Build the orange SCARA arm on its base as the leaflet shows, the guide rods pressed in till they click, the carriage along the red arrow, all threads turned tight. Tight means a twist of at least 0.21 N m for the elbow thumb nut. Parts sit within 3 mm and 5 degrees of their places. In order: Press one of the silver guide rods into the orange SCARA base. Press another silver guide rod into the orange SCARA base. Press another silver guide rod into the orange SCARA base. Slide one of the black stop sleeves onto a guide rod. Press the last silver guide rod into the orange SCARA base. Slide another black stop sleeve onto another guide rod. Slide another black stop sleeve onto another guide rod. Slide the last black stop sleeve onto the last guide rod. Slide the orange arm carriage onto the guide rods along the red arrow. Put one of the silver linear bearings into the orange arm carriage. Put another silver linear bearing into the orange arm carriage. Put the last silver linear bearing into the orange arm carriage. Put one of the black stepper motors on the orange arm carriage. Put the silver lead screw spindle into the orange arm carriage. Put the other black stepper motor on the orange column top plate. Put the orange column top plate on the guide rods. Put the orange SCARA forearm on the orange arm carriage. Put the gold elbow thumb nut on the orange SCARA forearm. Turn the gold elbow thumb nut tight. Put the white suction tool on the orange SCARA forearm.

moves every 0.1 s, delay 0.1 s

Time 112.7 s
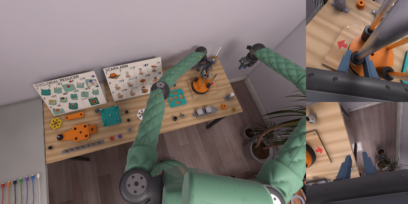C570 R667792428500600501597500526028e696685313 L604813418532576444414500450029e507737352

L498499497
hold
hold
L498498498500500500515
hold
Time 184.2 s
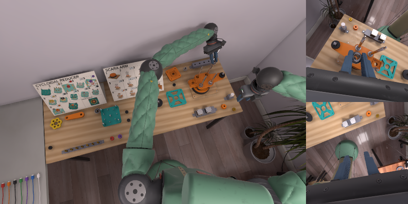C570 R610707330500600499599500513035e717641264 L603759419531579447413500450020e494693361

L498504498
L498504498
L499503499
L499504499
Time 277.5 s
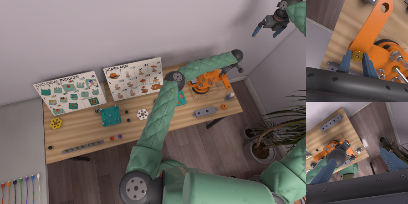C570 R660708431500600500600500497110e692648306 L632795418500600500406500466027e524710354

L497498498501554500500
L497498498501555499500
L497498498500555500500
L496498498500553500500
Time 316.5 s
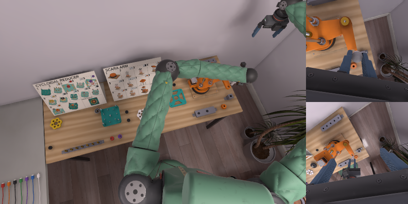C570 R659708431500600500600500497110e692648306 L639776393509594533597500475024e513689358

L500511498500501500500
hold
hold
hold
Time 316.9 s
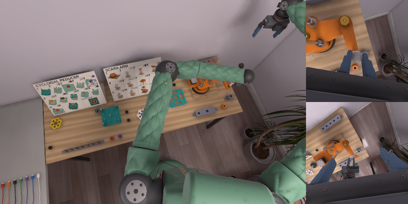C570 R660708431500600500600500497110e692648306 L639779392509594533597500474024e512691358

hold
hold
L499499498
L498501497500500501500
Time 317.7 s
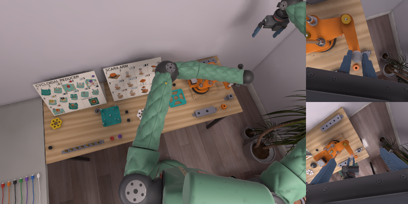C570 R660708431500600500600500497110e692648306 L638781392508594533597501474024e513692358

L499504499
L499504499
L499504499
L499504499
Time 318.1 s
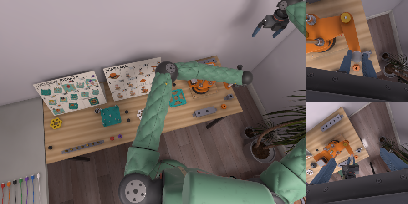C570 R660708431500600500600500497110e692648306 L638783392508594533597501474024e513693358

L499502499
L498500499
hold
hold
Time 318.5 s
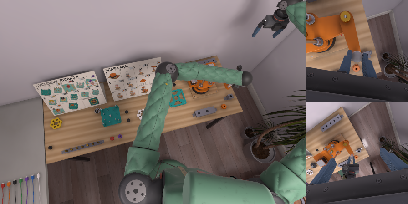C570 R660708431500600500600500497110e692648306 L638785392508594533597501474024e513694358

hold
L499504499
L499510499
L499515499
L498516499
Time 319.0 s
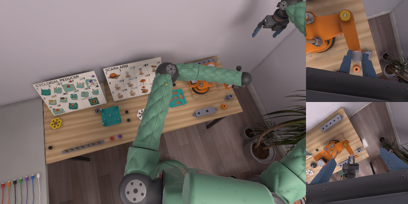C570 R659708431500600500600500497110e692648306 L638788392508594533597501474024e514696358

L498514498
L498510499
L499506499
L499504499
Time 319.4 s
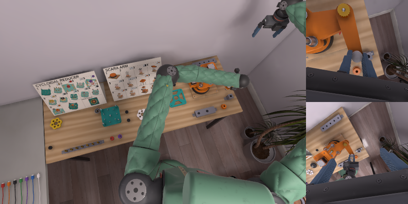C570 R660708431500600500600500497110e692648306 L638794392508594533597501474024e514699357

hold
hold
hold
L498499499500500500516
hold
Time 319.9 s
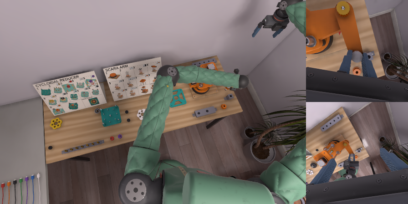C570 R660708431500600500600500497110e692648306 L638795392508594533597501474024e515700357

hold
hold
hold
hold
L499493497
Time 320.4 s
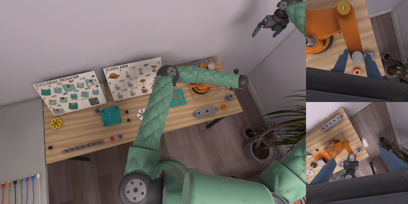C570 R659708431500600500600500497110e692648306 L638795392508594533597501474040e515700357

L498485494
L497474490
L496464487
L494457484
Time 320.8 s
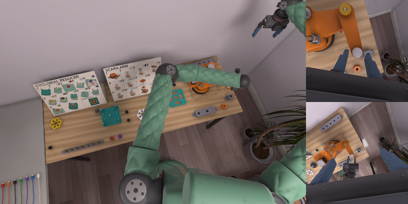C570 R660708431500600500600500497110e692648306 L637786389508594533597501474040e512694358

L490459481
L482468476498500501500
L470482469495500502500
L462495463494500502540
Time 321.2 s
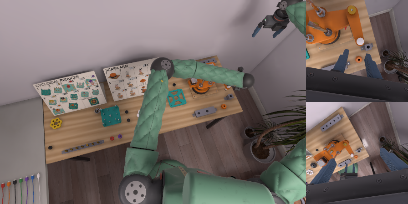C570 R660708431500600500600500497110e692648306 L630773379507595530597501474040e504685359

L458501461493499501540
L458503459493499501540
L459505460492500502540
L459506459492500503540
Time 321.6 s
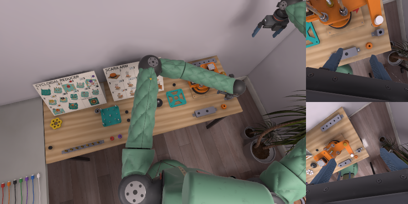C570 R659708431500600500600500497110e692648306 L613774363505598521597500474086e489685361

L459507459492500503524
L458508459492500502500
L458510459492500502500
L458512459492500502500
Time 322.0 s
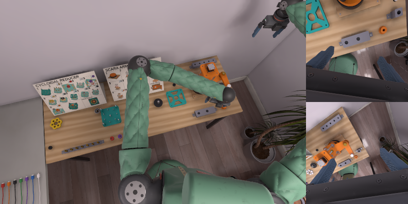C570 R660708431500600500600500497110e692648306 L596778346502599511597501474110e476687362

L460514460493500502500
L461518462494500502500
L466521466495500502500
L475522475496500501500
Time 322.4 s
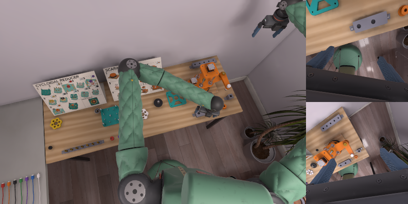C570 R659708431500600500600500497110e692648306 L581785331500600503597501474110e465693361

L486520486
L493514493
L498506497499500500500
L499500499
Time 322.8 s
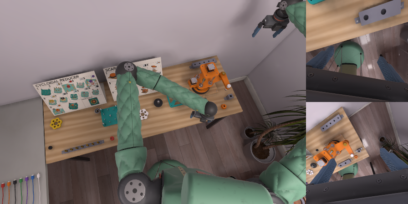C570 R660708431500600500600500497110e692648306 L577792327500600500597500474110e463698361

hold
hold
L502491503
L507484509500498500500
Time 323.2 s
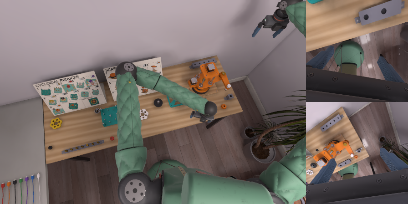C570 R659708431500600500600500497110e692648306 L578790328500600500597500474110e462697361

L517480521500496500500
L525481532500494500460
L531484539500493500460
L533487541500493500460
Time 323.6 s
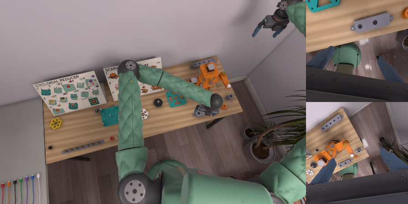C570 R660708431500600500600500497110e692648306 L587783340500600500598500482093e468694361

L533489543501492500463
L534490543501491500500e531501502
L534492543501490499500e533502501
L534493543501490499500
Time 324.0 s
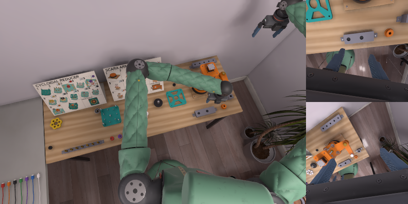C570 R659708431500600500600500497110e692648306 L602780359499600500600501495056e480693362

L533495543501491499500
L534496544501491500500
L534497544501491500500
L534498542501491499500
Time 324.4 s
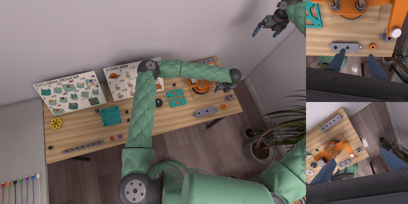C570 R660708431500600500600500497110e692648306 L617779378499600500600501508056e494694361

L533500542501491499500
L533502542501492500500
L531509539501493500500
L526516533501494499500
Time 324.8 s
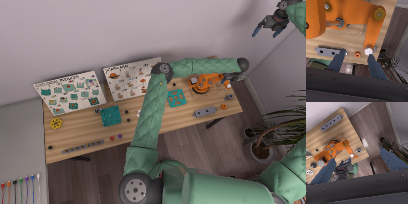C570 R660708431500600500600500497110e692648306 L631780396499600499598501520056e512699358

L515520520
L505517508
L500510501
hold
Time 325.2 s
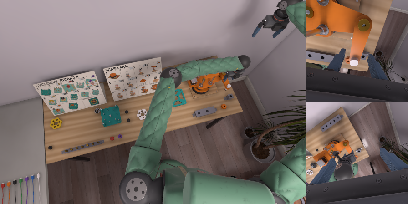C570 R659708431500600500600500497110e692648306 L636788402500600500597500523056e519704356

hold
hold
L499498499500499500500
hold
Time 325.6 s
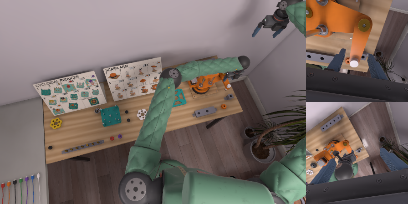C570 R660708431500600500600500497110e692648306 L636788401500600500597500523056e519704356

L499503499
L499511499
L499518499
L499520499
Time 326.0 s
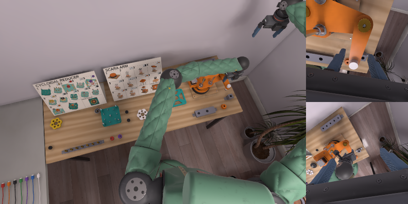C570 R659708431500600500600500497110e692648306 L636792402500600500597500523056e520707355

L499518498
L499513498
L499507499
hold
